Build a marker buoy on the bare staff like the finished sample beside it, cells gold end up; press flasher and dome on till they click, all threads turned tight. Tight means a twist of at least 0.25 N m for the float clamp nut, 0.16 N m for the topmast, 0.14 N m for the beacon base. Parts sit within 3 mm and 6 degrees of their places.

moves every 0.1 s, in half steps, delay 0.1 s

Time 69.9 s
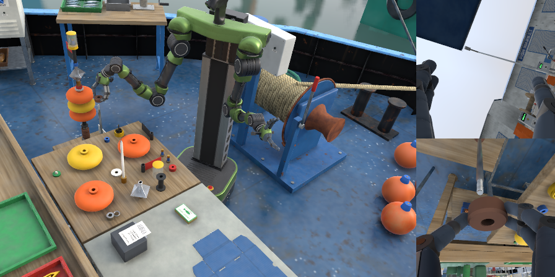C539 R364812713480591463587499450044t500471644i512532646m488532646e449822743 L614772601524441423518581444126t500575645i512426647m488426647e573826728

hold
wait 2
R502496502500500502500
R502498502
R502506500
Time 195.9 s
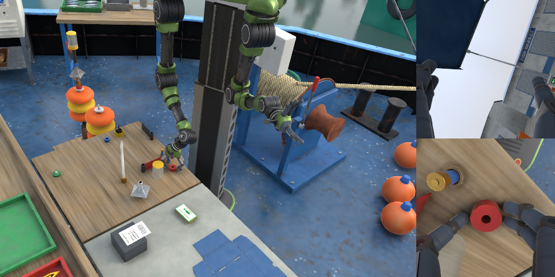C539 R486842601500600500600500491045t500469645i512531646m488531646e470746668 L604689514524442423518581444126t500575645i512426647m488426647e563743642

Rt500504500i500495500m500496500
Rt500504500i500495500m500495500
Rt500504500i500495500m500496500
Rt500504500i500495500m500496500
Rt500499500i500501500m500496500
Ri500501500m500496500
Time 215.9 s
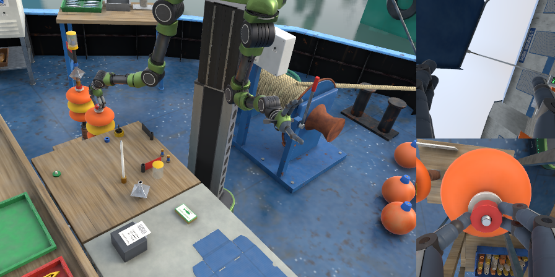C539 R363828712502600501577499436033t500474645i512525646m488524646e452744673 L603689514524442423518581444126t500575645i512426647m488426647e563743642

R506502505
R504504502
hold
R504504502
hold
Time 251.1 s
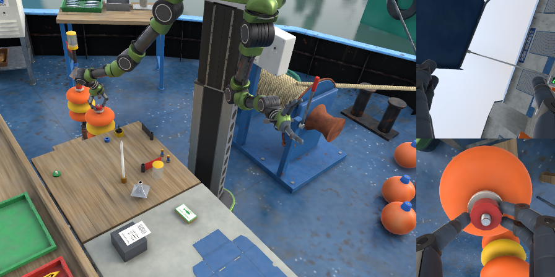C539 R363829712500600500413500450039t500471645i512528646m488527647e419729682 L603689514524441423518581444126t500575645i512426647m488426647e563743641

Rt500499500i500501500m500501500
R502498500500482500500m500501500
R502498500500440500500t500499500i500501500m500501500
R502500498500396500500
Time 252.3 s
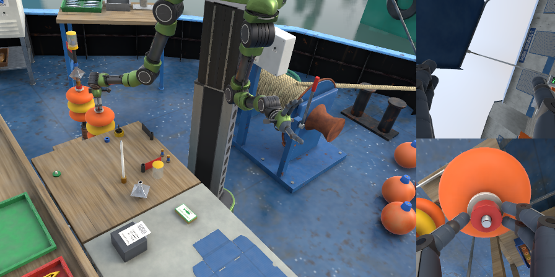C539 R364829712502600498547498412039t500471645i512528646m488527647e449743673 L603689514524441423518581444126t500575645i512426647m488426647e563743642

R499496506502398504500t500503499m500498499
R499496506502434504500t500509498i500495499m500494498
R499498506502480502500t500515495i500490497m500489496
R502498502502530502500t500515495i500489496m500487496
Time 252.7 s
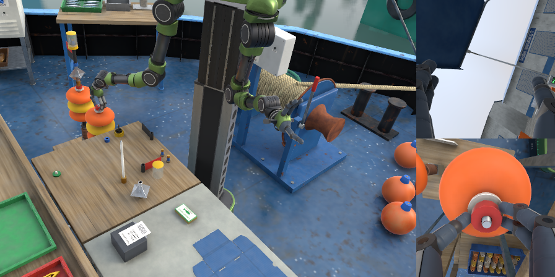C539 R363829712501600499583498444036t500473645i512526646m488526647e453744673 L603689514524441423518581444126t500575645i512426647m488426647e563743642

R502498500500570500500t500515495i500487496m500486496
R502498500502602500500i500488497
R500496502502626500500
R500496504504644500500
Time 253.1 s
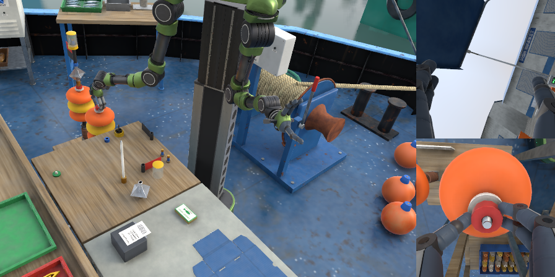C539 R364829712502600499567498426033t500475645i512525646m488526646e451743673 L603689514524441423518581444126t500575645i512426647m488426647e563743642

R500496504504654500500
R500496504504658500500
R500496502504660500500
R500496502504660500500
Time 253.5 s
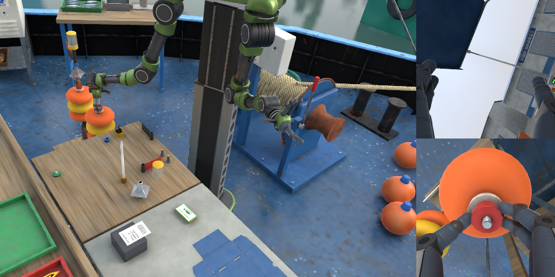C539 R364829712500600499487499401033t500475645i512525646m488526646e436739676 L603689514524441423518581444126t500575645i512426647m488426647e563743642

R500496502502660498500
R502496502502634498500t500507498i500494499m500493499
R504496502500590496500t500501500i500500501m500500501
Rt500499500i500502500m500502500
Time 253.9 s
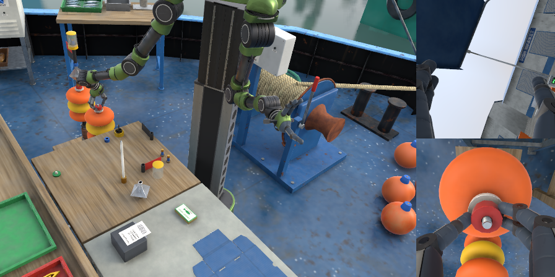C539 R363829712500600500421500439034t500474645i512525646m488526646e421730681 L603689514524441423518581444126t500575645i512426647m488426647e563743642

Rt500498500i500503500m500503500
Rt500498499
Rt500498500
Rt500499500
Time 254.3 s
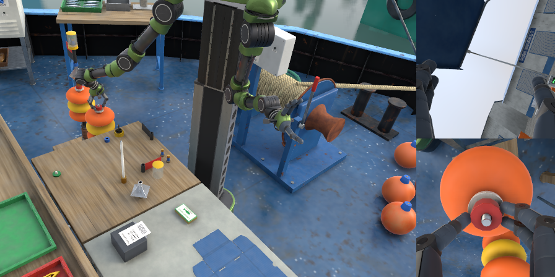C539 R364829712501600500413501450040t500472645i512528646m488529647e419729682 L603689514524441423518581444126t500575645i512426647m488426647e563743641

hold
R500498500500474502500
R500498500500430502500
R502498498500388502500
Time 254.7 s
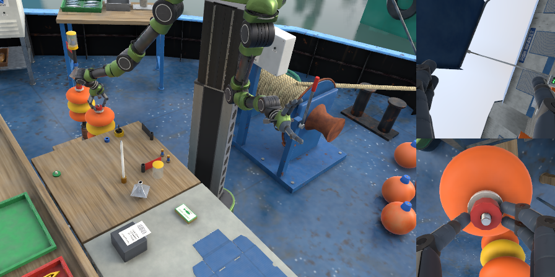C539 R363829713500600500419500441040t500471645i512528646m488529647e421730681 L603689514524441423518581444126t500575645i512426647m488426647e563743642

R502498498500360500500t500499500i500501500
R504496500500348500500m500501500
R504496500502342500500t500498501
R504498502502342500500i500501500
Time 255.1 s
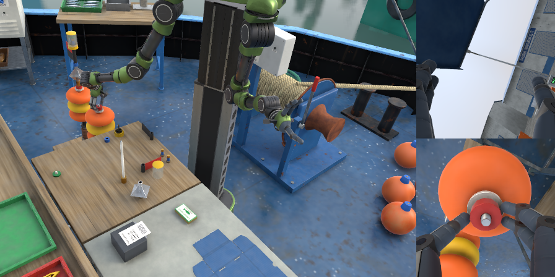C539 R363829712501600498481499402042t500470645i512529646m488529647e436739676 L603689514524442423518581444126t500575645i512426647m488426647e563743641

R504498502502342502500
R502498502502350502500t500505500i500495500m500495500
R502498502502362504500i500495500
R502496504502376504500t500501500i500500501m500499500
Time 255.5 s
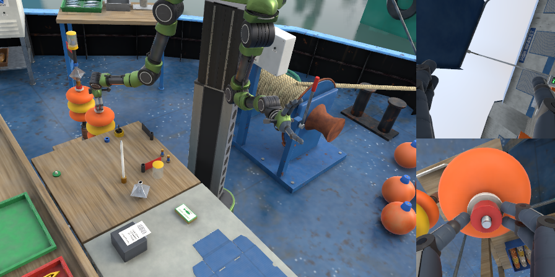C539 R364829712502600498550498414039t500471646i512527646m488528647e447742674 L603689514524441423518581444126t500575645i512426647m488426647e563743642

R499496506502406504500t500505498i500497499m500497499
R499496506502440504500t500511497i500492498m500492498
Rt500517495i500488497m500488497
R500498504502488502500t500509498i500492498m500491498
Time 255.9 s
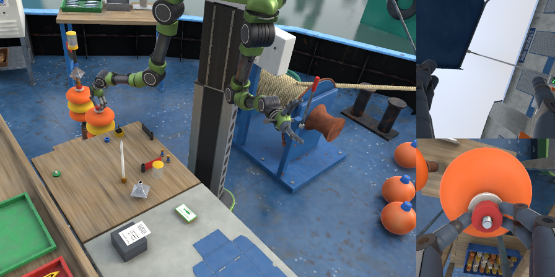C539 R363829712501600499585499447034t500475645i512526646m488526646e453744673 L603689514524441423518581444126t500575645i512426647m488426647e563743642

R502498502t500509498i500491498m500490498
hold
Rt500511497m500489497
Rt500512496i500490497
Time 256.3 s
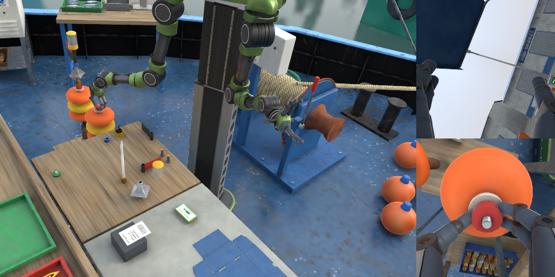C539 R363829712500600500586500450033t500475645i512525646m488525646e454744673 L603689514524441423518581444126t500575645i512426647m488426647e563743642

hold
R502498500500520500500t500511497i500491498
R502498500500552500500
R502498500500580500500
R502498502500608500500
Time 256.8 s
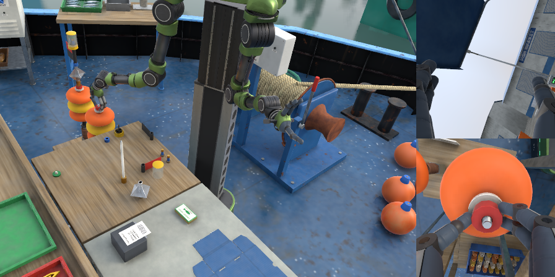C539 R364829712501600499579499439033t500475645i512525646m488525646e453744673 L603689514524441423518581444126t500575645i512426647m488426647e563743642

R500498502502630500500
R500498502502646500500m500490497
R500498502504656500500t500510497i500492498
R500498502504658500500
